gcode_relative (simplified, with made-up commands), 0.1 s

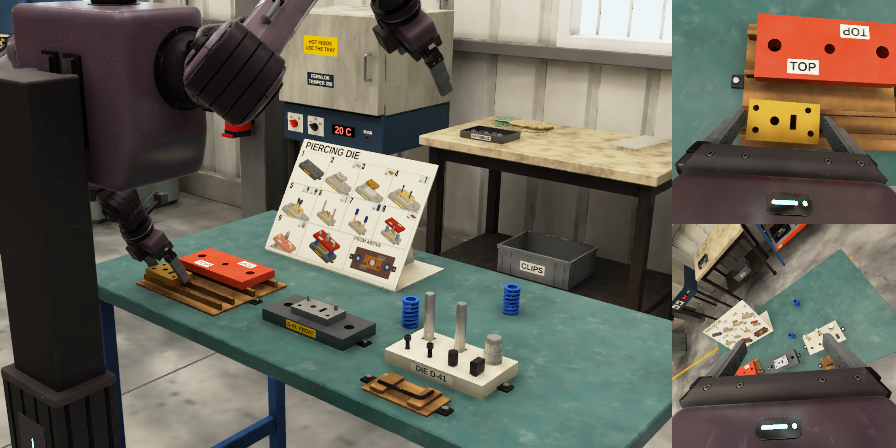R 323 -404 557, 69 12 -72, -29 -86 -42, 110. L 343 282 41, 51 -3 -86, -6 -100 0, 110. Base. Camera -762 -1142 724, 73 61 -31, 64 -76 0

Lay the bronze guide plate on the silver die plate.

T2 G91 G1 X-0.4 Y0.3 Z-1.2
